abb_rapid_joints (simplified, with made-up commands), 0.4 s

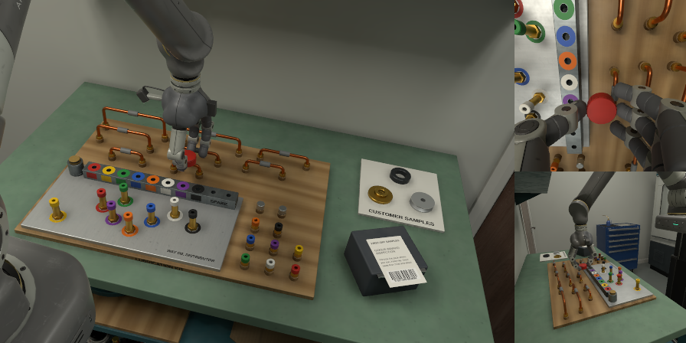R joints -14 49 -21 97 14 45 -34, 635 -17 97, 0 0 -100, 100 3 0, 38, tips 0 -30 175, 30 26 177, 0 32 178, -30 26 177. Torso joints 927. Base. Camera -120 -318 758, 75 13 -65, 26 -96 9
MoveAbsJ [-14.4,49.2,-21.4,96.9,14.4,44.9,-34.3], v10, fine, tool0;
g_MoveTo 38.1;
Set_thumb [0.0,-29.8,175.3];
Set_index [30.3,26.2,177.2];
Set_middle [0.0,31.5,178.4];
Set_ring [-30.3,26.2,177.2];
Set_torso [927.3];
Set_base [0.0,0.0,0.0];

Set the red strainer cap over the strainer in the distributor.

MoveAbsJ [-14.0,46.9,-15.0,98.9,7.3,42.5,-54.6], v150, fine, tool0;
g_MoveTo 23.5;
Set_thumb [0.0,-26.3,174.3];
Set_index [30.3,26.7,177.1];
Set_middle [0.0,25.7,177.2];
Set_ring [-30.3,26.7,177.1];
